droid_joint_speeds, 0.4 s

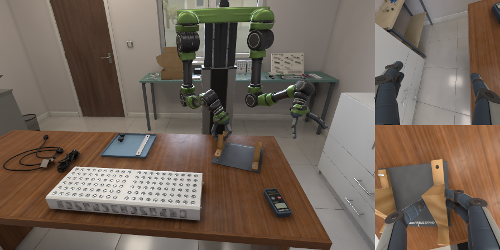R joints -22 -10 124 25 -76 132, 432 -43 116, 20 0 -98, -36 -93 -8, 24, tips 0 -21 144, 12 20 146, -12 21 146. L joints 34 -3 125 37 -106 49, 491 400 183, 64 28 -72, -3 -92 -38, 126, tips 0 75 145, 12 -74 147, -12 -74 147. Torso joints 606. Base. Camera 1424 -205 704, -89 -2 -45, -1 100 -3

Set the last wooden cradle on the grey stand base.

[0.01, -0.02, -0.05, 0.03, 0.08, 0.00, 0.93, 0.000, -0.003, 0.003, 0.000, 0.000, 0.000, 0.000, -0.003, -0.003, 0.00, 0.00, 0.00, 0.00, 0.00, 0.00, 0.00, 0.000, 0.000, 0.000, 0.000, 0.000, 0.000, 0.000, 0.000, 0.000, 0.000, 0.000, 0.000, 0.000]
